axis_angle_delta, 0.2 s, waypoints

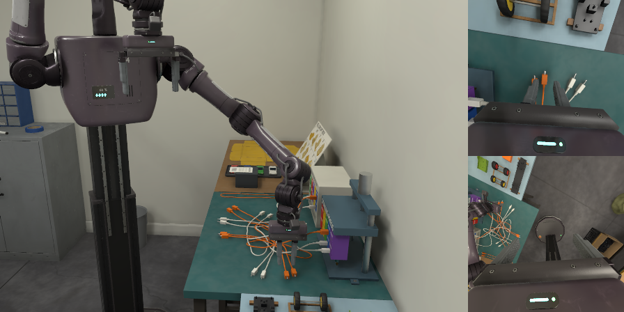R 444 35 591, 0 0 -100, 0 -100 0, 110. L 525 401 58, 12 -7 -99, -46 -89 1, 30. Base. Camera 1366 -211 706, -85 44 -29, 45 89 0

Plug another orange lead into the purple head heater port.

right position: -0.1 0.1 0.0
left position: 0.8 -0.7 -2.8; rotation: 0.67 0.74 -0.04 1.7
base: 0.0 0.0 0.0
